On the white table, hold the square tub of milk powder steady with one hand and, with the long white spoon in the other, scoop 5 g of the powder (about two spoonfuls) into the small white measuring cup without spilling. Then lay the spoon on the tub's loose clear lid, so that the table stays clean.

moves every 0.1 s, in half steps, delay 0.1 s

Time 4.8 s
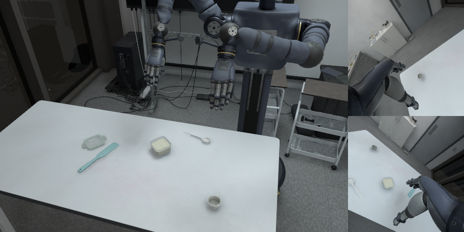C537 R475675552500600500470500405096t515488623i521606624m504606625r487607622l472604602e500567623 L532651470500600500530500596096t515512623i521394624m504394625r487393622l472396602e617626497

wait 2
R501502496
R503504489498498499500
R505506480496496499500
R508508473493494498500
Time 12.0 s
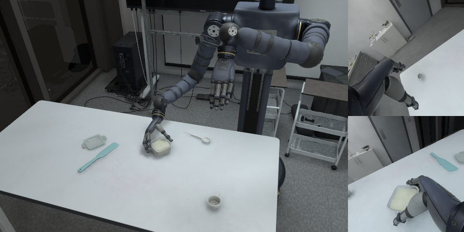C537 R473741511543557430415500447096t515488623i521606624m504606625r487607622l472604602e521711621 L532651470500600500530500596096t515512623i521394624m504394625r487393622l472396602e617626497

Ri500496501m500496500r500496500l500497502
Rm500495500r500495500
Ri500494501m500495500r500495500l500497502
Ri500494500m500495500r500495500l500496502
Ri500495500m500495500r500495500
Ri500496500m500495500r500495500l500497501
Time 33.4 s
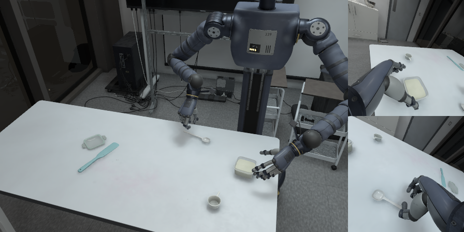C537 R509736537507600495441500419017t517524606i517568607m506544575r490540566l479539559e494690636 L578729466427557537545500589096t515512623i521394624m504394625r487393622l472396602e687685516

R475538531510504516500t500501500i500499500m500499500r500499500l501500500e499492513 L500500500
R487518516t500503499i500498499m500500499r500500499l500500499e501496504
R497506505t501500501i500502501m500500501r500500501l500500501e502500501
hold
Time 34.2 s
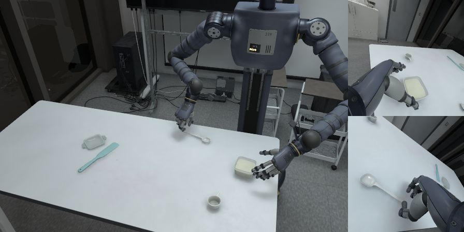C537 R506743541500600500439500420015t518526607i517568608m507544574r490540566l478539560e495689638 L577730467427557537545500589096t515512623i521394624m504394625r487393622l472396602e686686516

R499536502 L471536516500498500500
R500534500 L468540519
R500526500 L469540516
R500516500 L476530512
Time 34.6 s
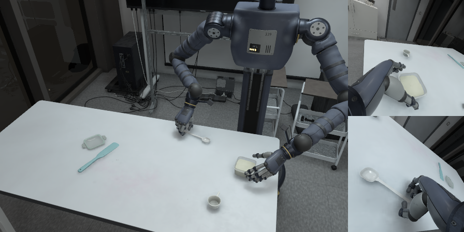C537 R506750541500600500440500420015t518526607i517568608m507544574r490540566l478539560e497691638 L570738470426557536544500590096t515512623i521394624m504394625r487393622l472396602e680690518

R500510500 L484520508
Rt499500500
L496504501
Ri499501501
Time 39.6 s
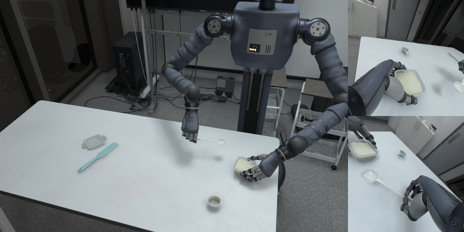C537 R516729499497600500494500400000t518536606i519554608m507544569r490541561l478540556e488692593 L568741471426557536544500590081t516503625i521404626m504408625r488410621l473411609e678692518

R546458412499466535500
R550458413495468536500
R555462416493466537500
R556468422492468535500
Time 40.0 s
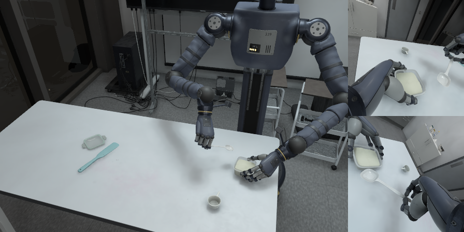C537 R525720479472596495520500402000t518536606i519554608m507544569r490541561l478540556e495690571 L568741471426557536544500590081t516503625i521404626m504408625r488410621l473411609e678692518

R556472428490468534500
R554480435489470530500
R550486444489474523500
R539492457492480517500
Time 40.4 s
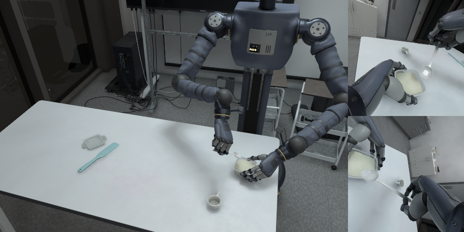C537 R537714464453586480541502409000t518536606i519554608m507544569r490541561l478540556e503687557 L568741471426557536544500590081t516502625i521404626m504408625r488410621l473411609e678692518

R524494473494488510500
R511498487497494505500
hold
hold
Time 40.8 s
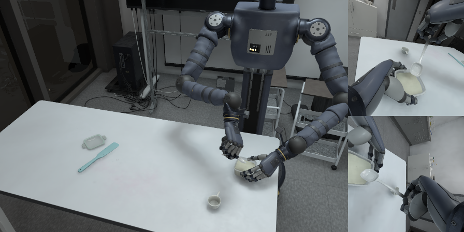C537 R541713458449582474548502413000t518536606i519554608m507544569r490541561l478540556e506686554 L568741471426557536544500590081t516502625i521404626m504408625r488410621l473411609e678692518

hold
R505498505494500508500
R515498511488498518500
R525498516483498531500
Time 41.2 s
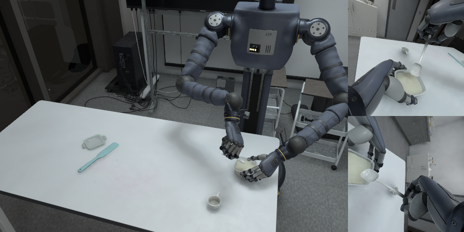C537 R542713459444577470549501413000t518536606i519554608m507544569r490541561l478540556e506687555 L568741471426557536544500590081t516502625i521404626m504408625r488410621l473411609e678692518

R530498519477498541500
R529502517479498538500
R524506514485498529500e516510498
R513512509491500515500e510504499
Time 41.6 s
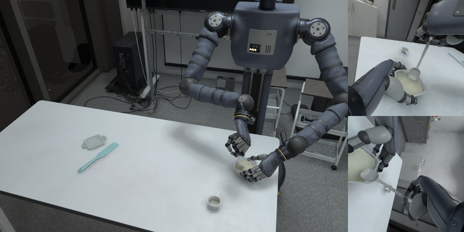C537 R547713462427555459550502413000t518536606i519554608m507544569r490541561l478540556e510690555 L568741471426557536544500590081t516502625i521404626m504408625r488410621l473411609e678692518

R505518505e507504502
R502522501501500498500
R502520500503500495500
R498516499504500493500
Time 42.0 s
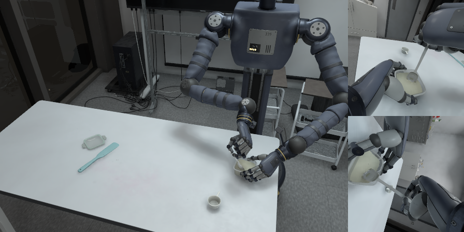C537 R548716463427555459550501413000t518536606i519554608m507544569r490541561l478540556e511691556 L568741471426557536544500590081t516502625i521404626m504408625r488410621l473411609e678692518

R496514499505500488500
R493514498507500486500
R491512496509500485500
R490512494509500485500
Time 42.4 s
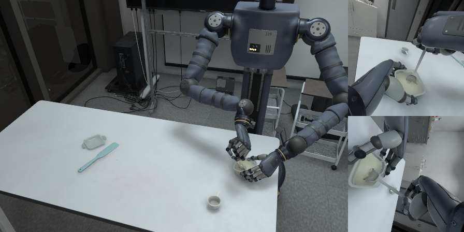C537 R547720462433563462550501413000t518536606i519554608m507544569r490541561l478540556e510691557 L568741471426557536544500590081t516502625i521404626m504408625r488410621l473411609e678692518

R491510496508500483500
R491512496508500483500
R491512496509500485500
R491512496507500486500
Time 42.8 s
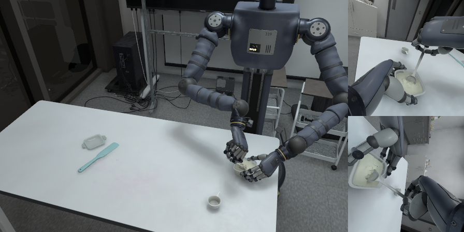C537 R545723462440573467550501413000t518536606i519554608m507544569r490541561l478540556e508690557 L568741471426557536544500590081t516502625i521404626m504408625r488410621l473411609e678692518

R490510494506500484500
R490510494508500483500
R490510494509500485500
R491508496509500485500
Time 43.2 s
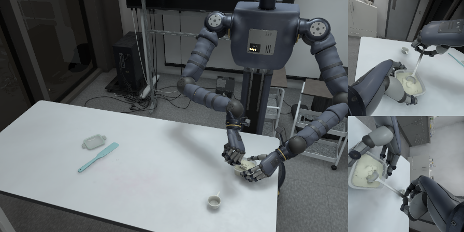C537 R544725461449581471550500413000t518536606i519554608m507544569r490541561l478540556e507689558 L568741471426557536544500590081t516502625i521404626m504408625r488410621l473411609e678692518

R491506496508500483500
R490500494510500481500
R490498494511500477500
R488506493515500469500
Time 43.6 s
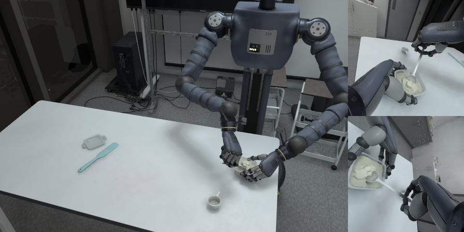C537 R542726460464591479550499413000t518536606i519554608m507544569r490541561l478540556e505688558 L568741471426557536544500590081t516502625i521404626m504408625r488410621l473411609e678692518

R484518494519500462500
R483526492521500460500t500503499i501495497
R486530493522500457500
R494530493520500458500
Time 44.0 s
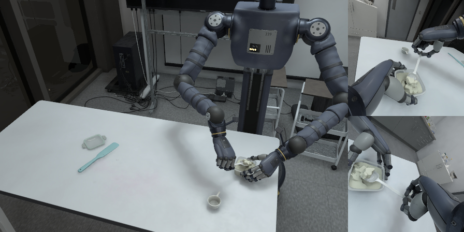C537 R540732459489599492549499413000t518535607i520553608m507544569r490541561l478540556e503686557 L568741471426557536544500590081t516502625i521404626m504408625r488410621l473411609e678692518

R499530494519500460500
R501532496519500462500
R503532495520500464500t500505498i500495496r500500499
R501526498515500471500
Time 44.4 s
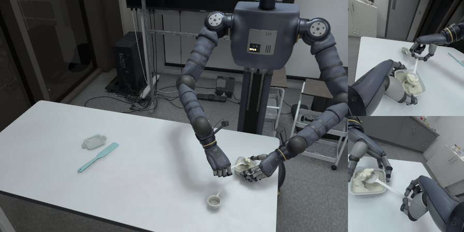C537 R541739458517598507549498413000t518535607i519553608m507544569r490541561l478540556e508686553 L568741471426557536544500590081t516502625i521404626m504408625r488410621l473411609e678692518

R502518500510500481500t500507497i501494495m500500498r500501498l501500499
R502508500504500491500
R500502500t501508496i502492495l500500498
Rm500501498r500501499
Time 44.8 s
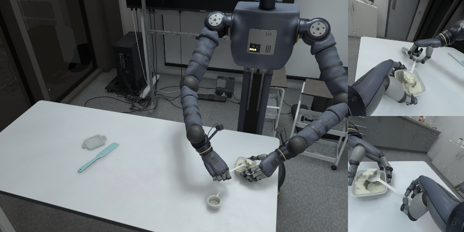C537 R542741458526596511549497413000t518536607i519554608m507544567r490542560l479540554e510685551 L568741471426557536544500590081t516502625i521404626m504408625r488410621l473411609e678692518

hold
Rt500510495i500491494m500501498r499501498l500501499
hold
Ri501490493m500500498r500500498l500501498
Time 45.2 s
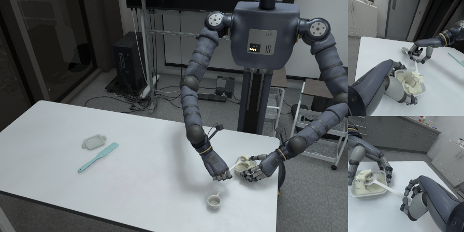C537 R542741458526596511549497413000t518536607i519553608m507545565r490543558l478541553e510685551 L568741471426557536544500590081t516502625i521404626m504408625r488410621l473411609e678692518

Rt501511494
Rt501507496i502492494
Rt501504498i501495496m500500501r500500501l501500501
Rt501503499i501496497m500499503r500499502l501499502
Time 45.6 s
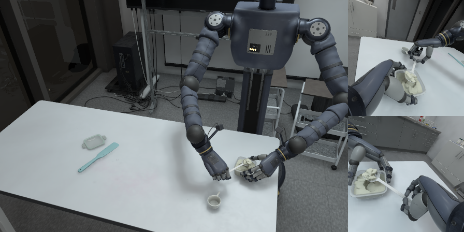C537 R542741458526596511549497413000t518536607i519553608m507545564r490542557l478542552e510685551 L568741471426557536544500590081t516502625i521404626m504408625r488410621l473411609e678692518

hold
Rt500505498i501495497m500499503r500499502l500499502
hold
Rt500506497i501494496
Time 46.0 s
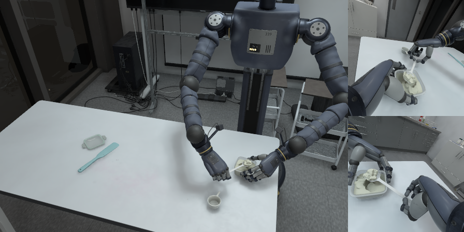C537 R542741458526596511549497413000t518535607i519553608m507543567r490541560l478540554e510685551 L568741471426557536544500590081t516502625i521404626m504408625r488410621l473411609e678692518

hold
Rt501508496i502493495m500501499r500501499l501500499
hold
R498498499504502499500t501509496i502491495m500501498r500501498l500501499
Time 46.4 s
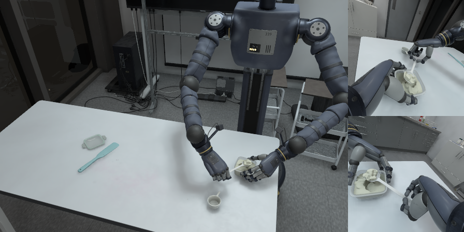C537 R542741458526596511549497413000t518536607i521553608m507544567r490542559l479540554e510685551 L568741471426557536544500590081t516502625i521404626m504408625r488410621l473411609e678692518

R491496498506506499500
R480490495510510498500t501510495i499490494m500500498l500501499
R469484493512518497500t501508496i496493495
R461480493512526497500t502505498i496495496
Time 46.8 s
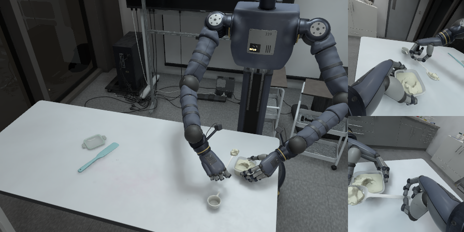C537 R538739457529595515541502409000t516536607i520553608m507544565r490542558l478541553e510683549 L568741471426557536544500590081t516502625i521404626m504408625r488410621l473411609e678692518

R453480495510532498500t503503498i500496497m500500502r500499501l500499501
R447482495508538498500
R448486497504544499500t502504498i501496497m500499503r500499503l501499502
R452494500502546500500
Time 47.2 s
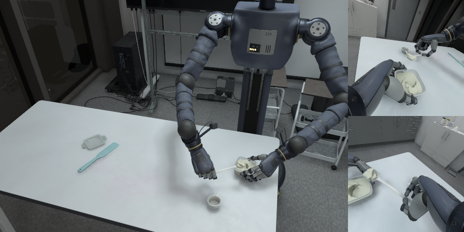C537 R527735456534593512515507401000t518535607i519553608m507544567r490541559l478540554e504683553 L568741471426557536544500590081t516502625i521404626m504408625r488410621l473411609e678692518

R457502501500544500500
R460510498500544502500m499500502l500500501e480508526
R465516499500544502500
R468518498501538504500
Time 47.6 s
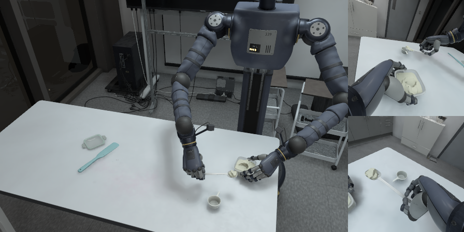C537 R519737455535594500482507402000t518535607i519553608m506543569r490541561l479540555e500685559 L568741471426557536544500590081t516502625i521404626m504408625r488410621l473411609e678692518

R477518498501532504500
R485514498501524504500
R492510500500516502500
R494506500500510502500
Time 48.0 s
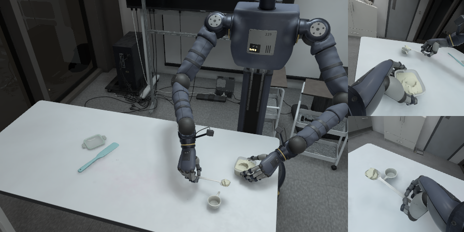C537 R515740455533594495464507407000t518536607i519553608m506543569r490541561l479540555e500687560 L568741471426557536544500590081t516502625i521404626m504408625r488410621l473411609e678692518

hold
R500500500
hold
hold
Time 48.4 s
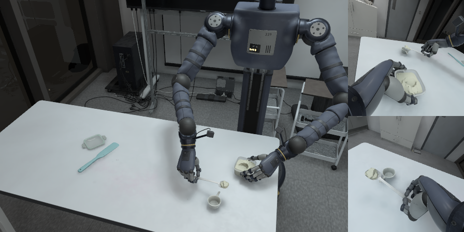C537 R514740455532595494462507408000t518536607i519553608m506543569r490541561l479540555e501687560 L568741471426557536544500590081t516502625i521404626m504408625r488410621l473411609e678692518

hold
R495504495498500500500
R486506487496502501500
R476510479493504504500
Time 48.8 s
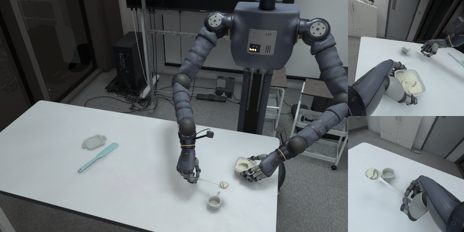C537 R513741453532595493461506408000t518536607i519553608m506543569r490541561l479540555e501687560 L568741471426557536544500590081t516502625i521404626m504408625r488410621l473411609e678692518

R468514473491504504500
R463514470491504506500
R465510468492504508500
R472502472493500512500
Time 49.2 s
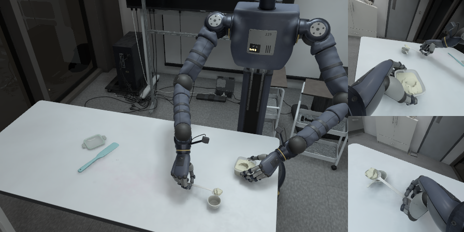C537 R506744447527595486459499409000t518536607i519553608m506543569r490541561l479540555e504685555 L568741471426557536544500590081t516502625i521404626m504408625r488410621l473411609e678692518

R480492476496494516500
R489482480501490520500
R493476481504486524500
R496472483506484525500
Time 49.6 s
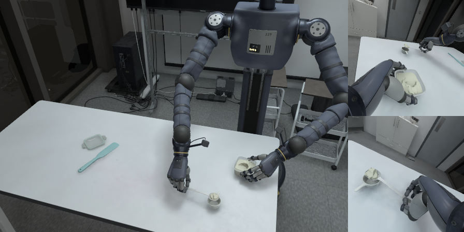C537 R502741442515598487466493406000t518536607i519553608m506543569r490541561l479540555e505682550 L568741471426557536544500590081t516502625i521404626m504408625r488410621l473411609e678692518

R496472484506484525500
R496472484504484526500
R496474484504484526500
R494474483506484525500
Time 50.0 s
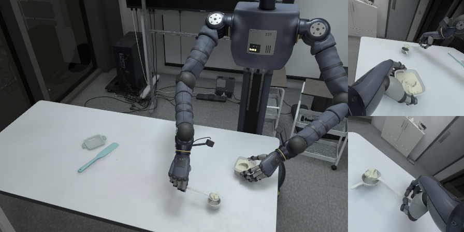C537 R500735439497600492479492403000t518536607i519553608m506543569r490541561l479540555e506677546 L568741471426557536544500590081t516502625i521404626m504408625r488410621l473411609e678692518

R496474483506484525500
R498472484506484525500
R496474484504484526500
R500474485503484526500
